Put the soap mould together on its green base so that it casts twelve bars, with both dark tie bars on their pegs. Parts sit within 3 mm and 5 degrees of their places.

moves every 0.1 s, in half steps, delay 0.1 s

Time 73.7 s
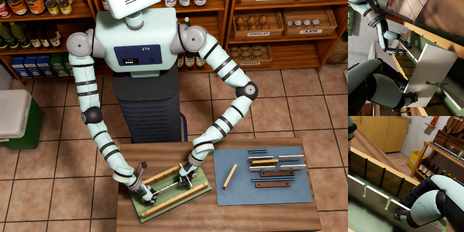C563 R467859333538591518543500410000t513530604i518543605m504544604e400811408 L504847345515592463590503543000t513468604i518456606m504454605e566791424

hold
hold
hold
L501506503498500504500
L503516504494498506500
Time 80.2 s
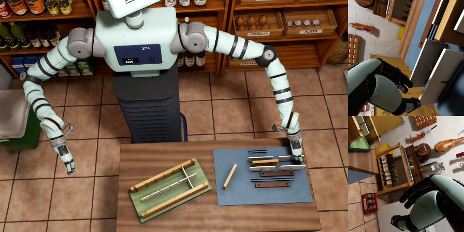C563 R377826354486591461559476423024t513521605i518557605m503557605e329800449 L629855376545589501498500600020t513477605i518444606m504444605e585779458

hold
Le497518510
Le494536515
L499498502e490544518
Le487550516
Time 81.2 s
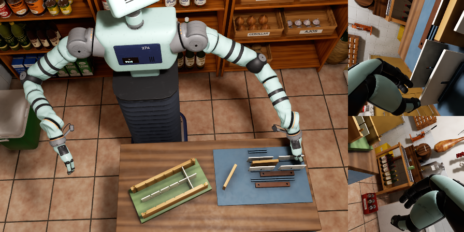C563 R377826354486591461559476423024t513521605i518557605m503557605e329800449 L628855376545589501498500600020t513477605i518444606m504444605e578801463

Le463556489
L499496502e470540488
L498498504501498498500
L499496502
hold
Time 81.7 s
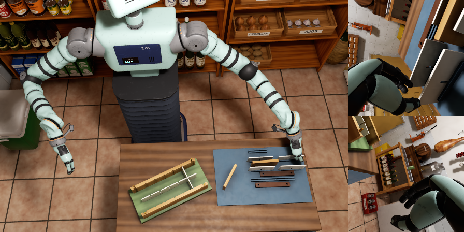C563 R377827354486591461559476423024t513521605i518557605m503557605e329800449 L628856376546589501498500600020t513477605i518444606m504444605e572809461

hold
L500514504
L500532504
L498536504
L499528502
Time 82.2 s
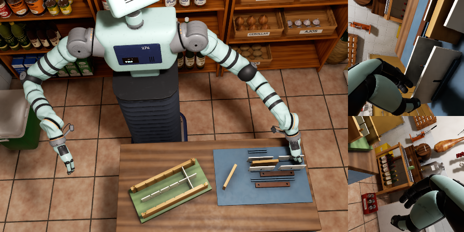C563 R377827354486591461559476423024t513521605i518557605m503557605e329800449 L629862377546589501497500600020t513477605i518444606m504444605e571811460

L499514502
hold
hold
hold
Lt500497500i500505500m500503500
Lt500494500i500507500m500505500
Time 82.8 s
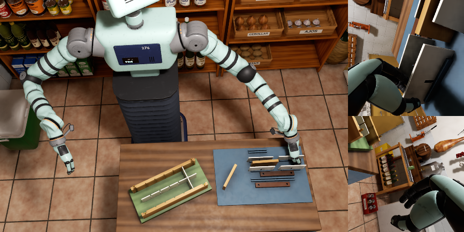C563 R377827354486591461559476423024t513521605i518557605m503557605e329800449 L629864377546589501497500600019t513476605i518445606m504445605e571811459

Li500508499m500505500
Lt500495500i500508499m500506500
Lt500495500i500507500m500506500
Lt500495500i500505500m500506500
Lt500495500i500504500m500506500
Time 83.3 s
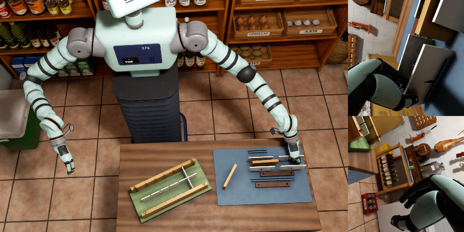C563 R377826354486591461559476423024t513521605i518557605m503557605e329800449 L629864377546589501497500600003t513469605i518455606m504454606e571811459

Lt500498499i500504498m500501499
Lt500493497i500506497m500501498
Lt501490496i499507497m500501498
L499494502
L499480502i499508498m500502499
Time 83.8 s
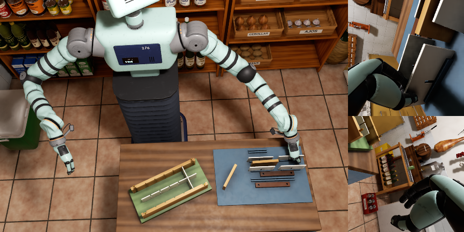C563 R377827354486591461559476423024t513521605i518557605m503557605e329800449 L629864377546589501497500600000t513468604i518456606m503455605e571811459

L500464504
L500446504
L499432502
L499436502
L499448502
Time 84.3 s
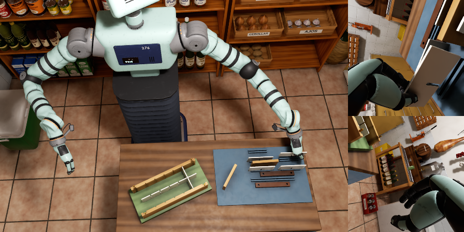C563 R377826354486591461559476423024t513521605i518557605m503557605e329800449 L629850377546589501497500600000t513468604i518457606m503455605e574807463

L499470502
L499486502
hold
hold
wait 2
L472482485502508501500
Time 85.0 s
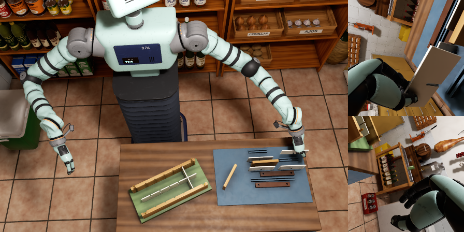C563 R377827354486591461559476423024t513521605i518557605m503557605e329800449 L629847377546589501498500600000t513468604i518457606m503455605e575806463

L446468466502516501500
L428460456502520501500
L418458455504522502500
L413460454505522503500
L410464455504524502500e491502467
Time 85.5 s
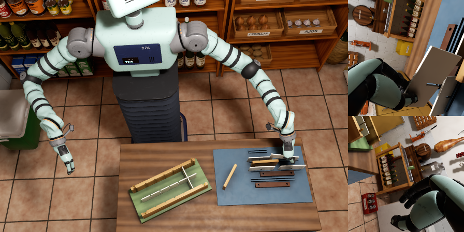C563 R377827354486591461559476423024t513521605i518557605m503557605e329800449 L607837363545589495518496598000t513468604i518457606m503455605e575805458

L408476456504524500500
L404488459504524500500
L403494460504524502500
L401496464504524502500
L401496468504524500500
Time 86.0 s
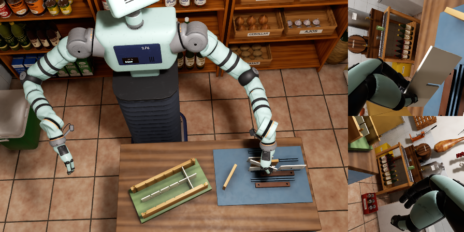C563 R377827354486591461559476423024t513521605i518557605m503557605e329800449 L583835353543590490538493592000t513468604i518457606m503455605e570807449

L400496470504522500500m500501500
L399496472504522502500e471512461
L397496475504524502500e468512459
L398496478504524500500e469508460
L399496481504524500500e467506461
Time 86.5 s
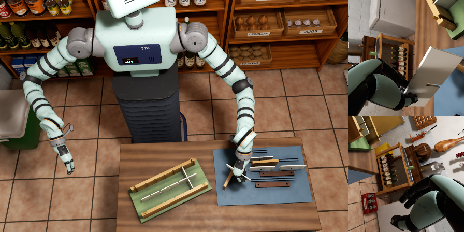C563 R377827354486591461559476423024t513521605i518557605m503557605e329800449 L555835344541590484557489581000t513468604i518457606m503454605e563809438

L399498485504524500500
L398498487503524499500
L397498489504522497500
L396496490504522497500
L396496493503524499500
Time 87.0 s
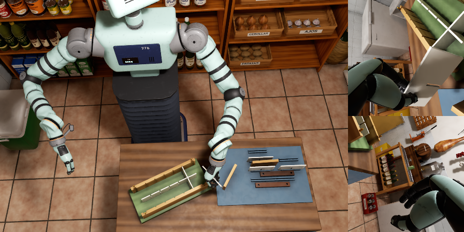C563 R377827354486591461559476423024t513521605i518557605m503557605e329800449 L526835340539590479573484566000t512468604i518457606m503454605e553810428

L397496496504524500500
L397496500504524500500e449502465
L399500501503522499500e447504468
L409510503501518498500t503490497m500502499e450504475
L427520503501514498500e459506484
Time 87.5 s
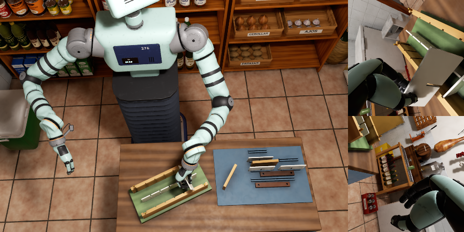C563 R377827354486591461559476423024t513521605i518557605m503557605e329800449 L498836339535590474585481549000t513468604i518457606m503454605e539811419

L459528505e472510496
L486532504
L499520502
hold
L503498504
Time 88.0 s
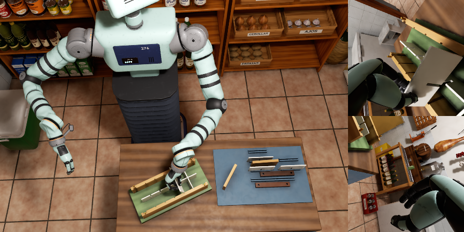C563 R377827354486591461559476423024t513521605i518557605m503557605e329800449 L492842339535590474586480547000t513468604i518457606m503454605e535813419

hold
hold
L503500504496498500500
L503502506491496500500
L503502506
L503502504497500501500
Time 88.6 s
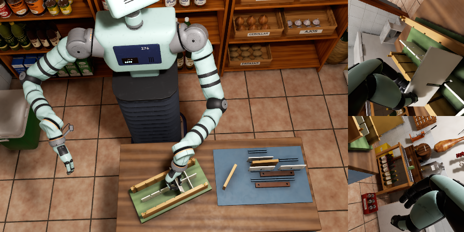C563 R377827354486591461559476423024t513521605i518557605m503557605e329800449 L492843340535589471585482549000t513468604i518457606m503454605e536815421

L501504503
L501504503
L499502502498496499500
L498500504496492498500
L500500504
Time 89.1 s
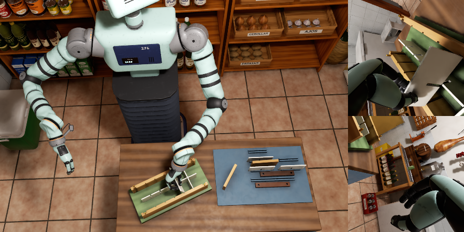C563 R377827354486591461559476423024t513521605i518557605m503557605e329800449 L492845340536588470584482551000t513468605i518457606m503454605e535816422

L500498504
L503498504502500505500
L505500503500502512500
L508500502496506516500
L510500503494508519500
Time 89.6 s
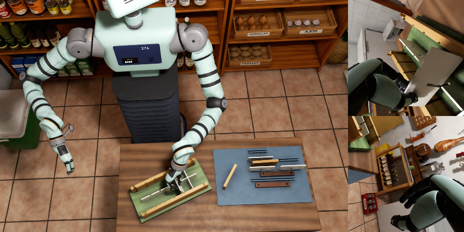C563 R377827354486591461559476423024t513521605i518557605m503557605e329800449 L492845340532590470585487551000t513468605i518457606m503454605e537817424

L515504506493504526500
L517506507492500527500
L511502504493500517500
L505498503497500505500
hold
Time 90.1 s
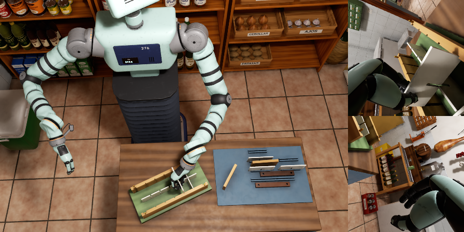C563 R377826354486591461559476423024t513521605i518557605m503557605e329800449 L494847340514592464587506549000t513468605i518457606m503454605e541820430

hold
hold
hold
L504498502
L505498503
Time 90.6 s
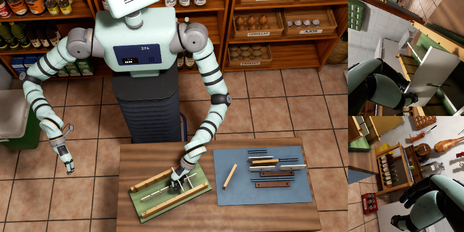C563 R377827354486591461559476423024t513521605i518557605m503557605e329800449 L494847340514592464587506549000t513468605i518457606m503454605e541820430

hold
hold
hold
L501508503501500498500
L501518503500500496500
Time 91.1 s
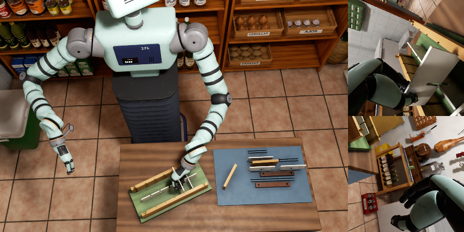C563 R377827354486591461559476423024t513521605i518557605m503557605e329800449 L494848341514592464587506549000t513468605i518457606m503454605e541820430

L502522501
L502520501
L502512501
L502506501
L501502503
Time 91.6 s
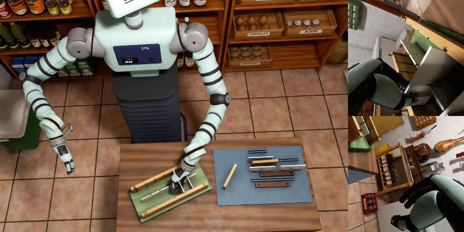C563 R377827354486591461559476423024t513521605i518557605m503557605e329800449 L494853340516592464587504549000t513468605i518457606m503454605e540821431

L503498504
L503498504
L501500503
hold
L501502503
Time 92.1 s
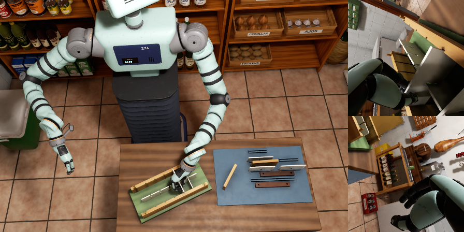C563 R377827354486591461559476423024t513521605i518557605m503557605e329800449 L494853340516592464587504549000t513468605i518457606m503454605e540821431

hold
L502498501
hold
hold
L503512504
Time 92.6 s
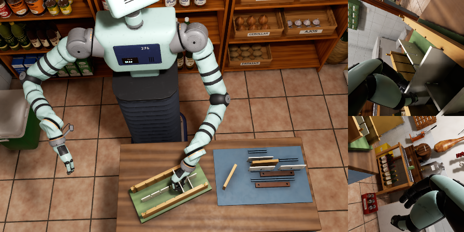C563 R377827354486591461559476423024t513521605i518557605m503557605e329800449 L494854340516592464587504549000t513468605i518457606m503454605e540821431

L503524504
L501524503
L501516503
L504508502
hold
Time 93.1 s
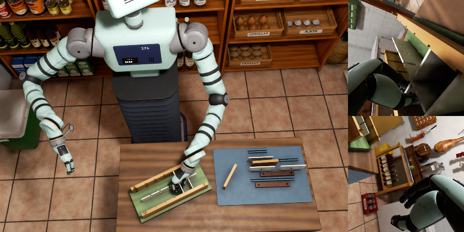C563 R377827354486591461559476423024t513521605i518557605m503557605e329800449 L494859341516592464587505549000t513468605i518457606m503454605e539822432

hold
L502498501
Lt501492497i499506498m500501500
Lt500497499i500502499
Lt500501500i500499500m500499500
Lt500501500m500498500
Lt500502500i500497501m500497500
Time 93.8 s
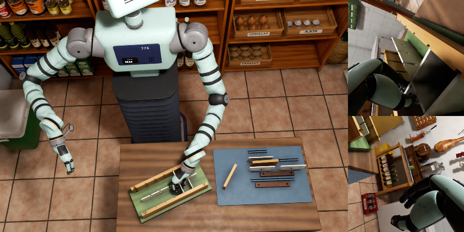C563 R377827354486591461559476423024t513521605i518557605m503557605e329800449 L494859340516592464587504549002t513470605i518457606m503454605e539822432

Lt501502500i500496501m500497500
Lt501505500i500491500m500494500
Lt500508500i500486499m500492500
Lt500505500i500489499m500494500
Li500494499
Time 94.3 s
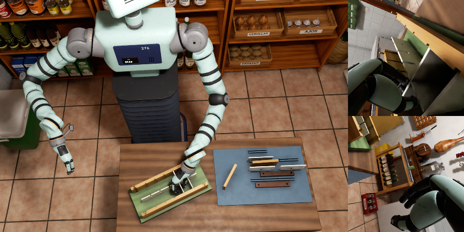C563 R377827354486591461559476423024t513521605i518557605m503557605e329800449 L495860340516592464587504549019t513477605i518445606m503445605e539822432

hold
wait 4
L501496503
L501490503
L505462503500498500500
L512432502500496500500e511490492
